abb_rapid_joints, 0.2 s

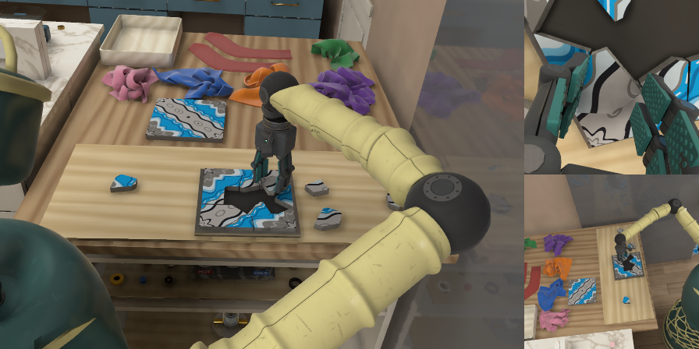R joints 114 22 75 96 111 82 64, 721 59 882, 0 0 -100, -10 99 0, 50. Torso joints 422. Base. Camera -63 -492 1615, 64 47 -60, 63 -77 6
MoveAbsJ [114.0,21.6,75.1,96.5,111.4,82.2,64.5], vmax, fine, tool0;
g_MoveTo 50.2;
Set_torso [421.7];
Set_base [0.0,0.0,0.0];

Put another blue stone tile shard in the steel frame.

MoveAbsJ [114.0,21.6,75.0,96.6,111.4,82.0,64.9], vmax, fine, tool0;
g_MoveTo 41.4;
